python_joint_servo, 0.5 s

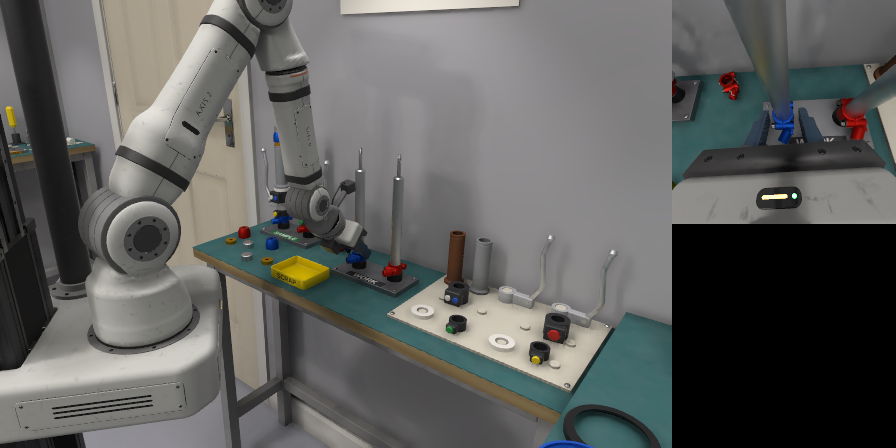R joints -32 31 139 -9 -37 2, 471 283 51, 55 46 -69, 64 -77 0, 41. Torso joints 419. Camera 223 -719 499, 18 92 -35, 98 -20 0
arm.servo_j([-0.562, 0.548, 2.428, -0.156, -0.639, 0.040])
arm.gripper.move(0.041)
torso.move(0.419)

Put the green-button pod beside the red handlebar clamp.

arm.servo_j([-0.433, 0.424, 2.514, -0.345, -0.600, 0.113])
arm.gripper.move(0.043)
